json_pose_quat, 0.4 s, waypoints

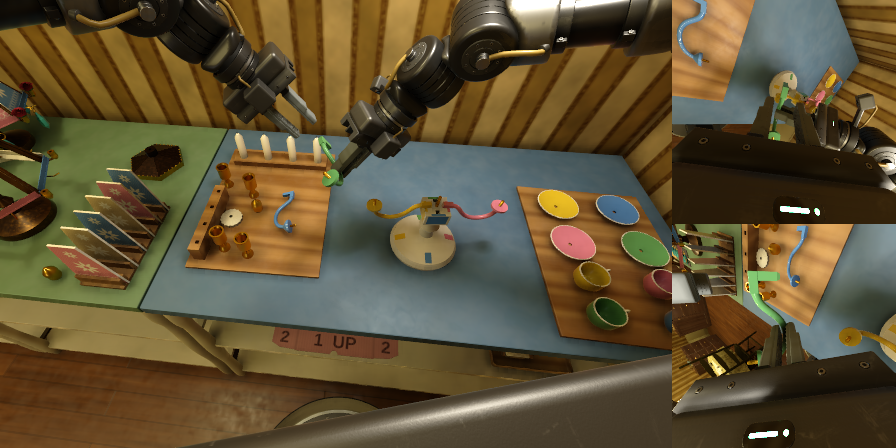R 532 -87 985, 0 61 -79, 24 -77 -59, 8. L 590 -25 1048, -1 -61 -79, 5 -79 61, 29. Base. Camera 123 -11 1379, 59 -10 -80, -16 -99 0
{"right": {"position": [0.532, -0.087, 0.985], "rotation": [0.321, -0.940, -0.112, -0.038], "gripper": 0.008}, "left": {"position": [0.590, -0.025, 1.048], "rotation": [0.322, 0.946, 0.024, -0.011], "gripper": 0.029}, "base": [0.000, 0.000, 0.000]}

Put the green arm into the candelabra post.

{"right": {"position": [0.533, -0.088, 0.985], "rotation": [0.323, -0.939, -0.112, -0.039], "gripper": 0.000}, "left": {"position": [0.590, -0.055, 1.009], "rotation": [0.321, 0.947, 0.017, -0.021]}}
